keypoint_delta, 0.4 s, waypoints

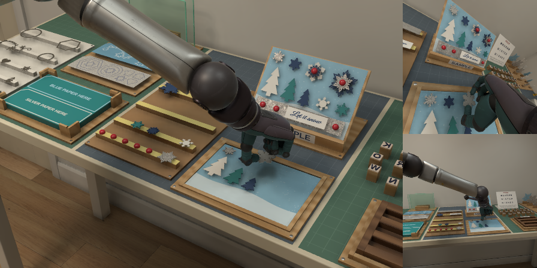R 112 621 786, 3 100 1, 89 -3 45, 15, tips 17 25 107, 18 67 108, 6 44 66, -10 42 59, -21 41 54. Base. Camera 644, -1 58 81, 100 2 0

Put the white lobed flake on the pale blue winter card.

R504505495506499502499499497t500502499i501496498m500500500r499501499l500500499 B500500500
